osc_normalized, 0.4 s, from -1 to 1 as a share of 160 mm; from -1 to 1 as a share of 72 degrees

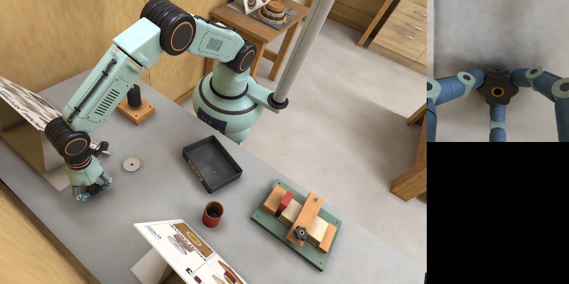R 586 -123 874, 0 0 -100, 36 93 0, 31, tips 0 -24 146, 21 12 146, -21 12 146. Base. Camera 757 289 1609, -59 -22 -77, -51 85 16

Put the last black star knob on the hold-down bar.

[-0.031, 0.044, 0.099, 0.000, 0.000, 0.028, 0.78, 0.000, 0.011, -0.002, -0.009, -0.006, -0.003, 0.009, -0.003, -0.003, 0.000, 0.000, 0.000]
